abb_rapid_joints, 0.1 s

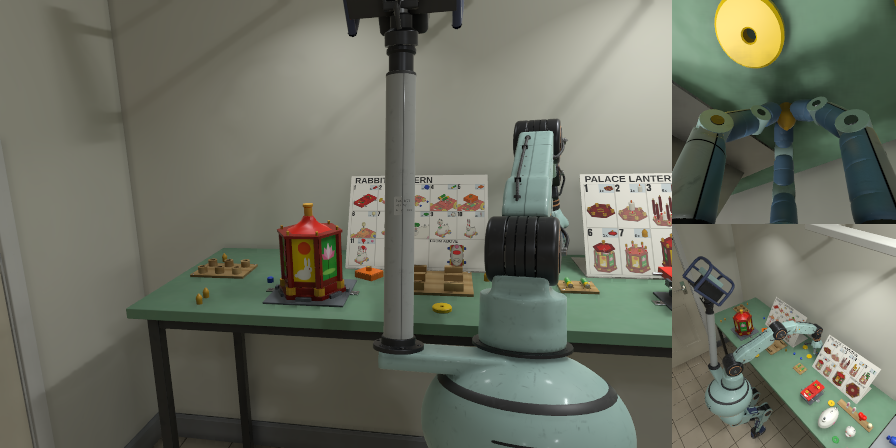R joints 11 48 57 -7 61 -27, 628 -159 821, 4 -15 -99, 94 33 -1, 9, tips 0 -11 145, 13 7 146, -10 6 145. Torso joints 178. Base. Camera -961 97 1274, 95 24 -21, 24 -97 -4
MoveAbsJ [10.9,47.9,57.2,-6.6,60.6,-27.1], vmax, fine, tool0;
g_MoveTo 9.3;
Set_thumb [0.0,-11.5,145.0];
Set_index [12.9,7.5,145.6];
Set_middle [-10.0,5.6,145.4];
Set_torso [177.8];
Set_base [0.0,0.0,0.0];

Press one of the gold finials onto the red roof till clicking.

MoveAbsJ [10.5,43.9,62.9,-6.9,59.1,-25.5], vmax, fine, tool0;
g_MoveTo 18.8;
Set_thumb [0.0,11.1,130.1];
Set_index [-16.4,-9.4,122.3];
Set_middle [18.9,-10.4,121.5];
Set_base [-0.1,0.1,0.0];
